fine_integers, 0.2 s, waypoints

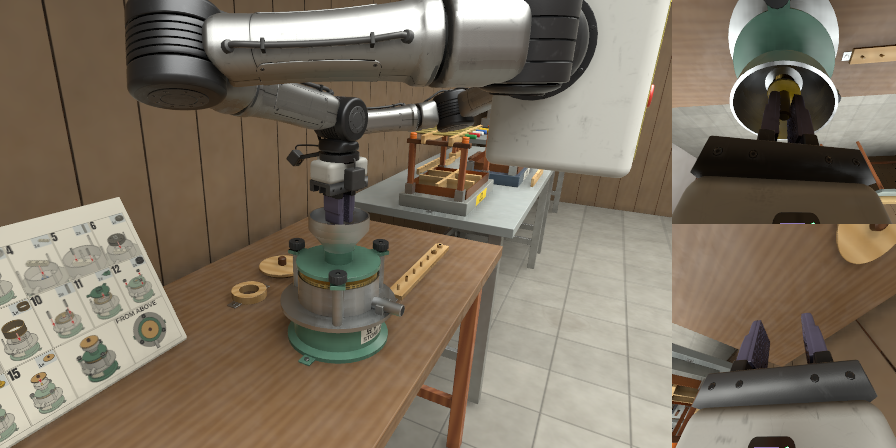R 555 -193 187, 1 1 -100, 62 79 2, 42. L 335 140 248, 0 0 -100, -23 -97 0, 13. Base. Camera -71 789 505, 50 -79 -34, -84 -54 1
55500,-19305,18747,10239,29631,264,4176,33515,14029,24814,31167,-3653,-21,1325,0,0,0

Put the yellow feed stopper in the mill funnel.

55499,-19306,18773,10234,29638,263,4176,33514,14029,24214,31165,-3648,-12,0,-5,4,0
